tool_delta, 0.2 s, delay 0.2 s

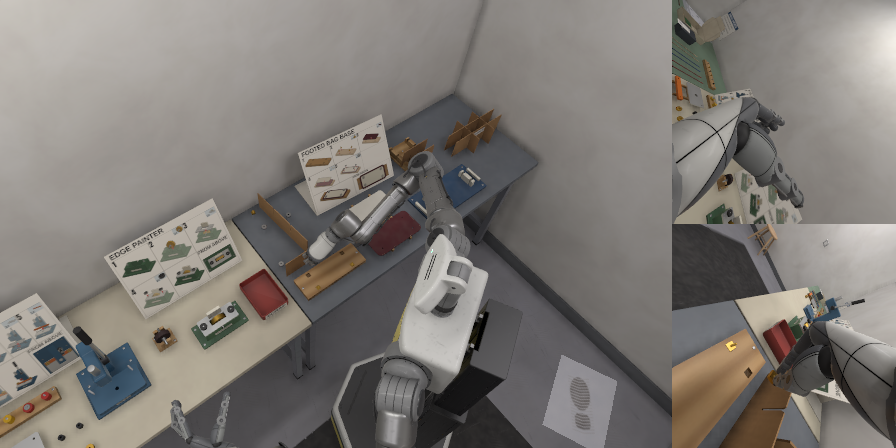R -23 1620 886, -35 92 19, -62 -7 -78, 0, tips 17 42 135, 18 59 136, 7 47 76, -11 44 67. L -277 1247 280, -18 -17 97, 98 -2 18, 104, tips 9 10 133, 25 -112 135, 7 -113 135, -11 -113 131. Base. Camera 1735, 4 84 54, 100 -4 0

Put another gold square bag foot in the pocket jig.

R519517537499500500500t501504499i501496499m500500500r500500500 L500500500500500500500 B500500500
